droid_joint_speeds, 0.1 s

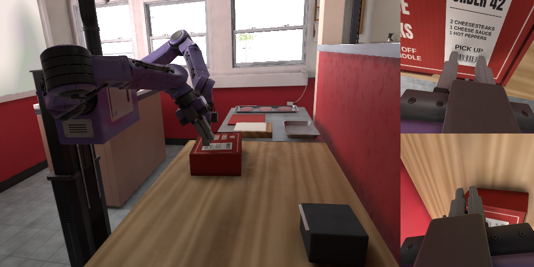R joints 121 52 66 129 53 85 -37, 479 -150 1001, 47 1 -88, -88 -1 -47, 9. L joints 126 15 50 105 -40 -67 88, 443 37 925, 0 0 -100, 1 -100 0, 30. Torso joints 732. Base. Camera 603 -975 1264, -17 94 -29, 99 16 -6

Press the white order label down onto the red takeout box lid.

[-0.03, -0.02, -0.01, -0.05, 0.01, -0.02, -0.02, 0.90, -0.03, -0.02, -0.01, -0.06, 0.02, -0.01, -0.03, 0.68, 0.001, 0.000, 0.000, 0.00]
